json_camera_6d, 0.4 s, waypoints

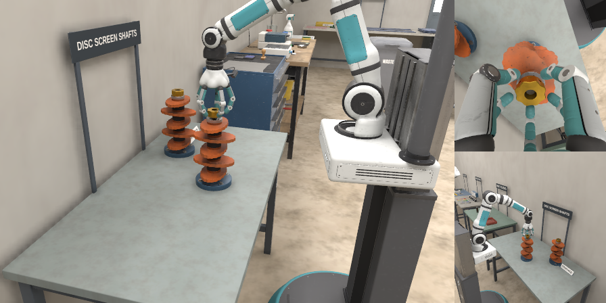R -46 -147 1334, -2 91 41, -17 40 -90, 65, tips 0 -40 147, 39 -13 147, 24 33 146, -24 33 147, -38 -12 147. Base. Camera 703, 2 -91 -41
{"arm": {"position": [-0.046, -0.147, 1.334], "rotation": [0.985, 0.088, -0.145, -0.169, 0.400, -0.901], "gripper": 0.065, "thumb": [0.000, -0.040, 0.147], "index": [0.039, -0.013, 0.147], "middle": [0.024, 0.033, 0.146], "ring": [-0.024, 0.033, 0.147], "little": [-0.038, -0.012, 0.147]}, "base": [0.000, 0.000, 0.000]}

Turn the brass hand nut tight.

{"arm": {"position": [-0.046, -0.148, 1.333], "rotation": [0.772, -0.243, 0.587, 0.635, 0.329, -0.699], "gripper": 0.047, "thumb": [0.000, -0.033, 0.147], "index": [0.029, -0.010, 0.147], "middle": [0.018, 0.025, 0.147], "ring": [-0.019, 0.025, 0.147], "little": [-0.030, -0.010, 0.147]}, "base": [0.000, 0.000, 0.000]}
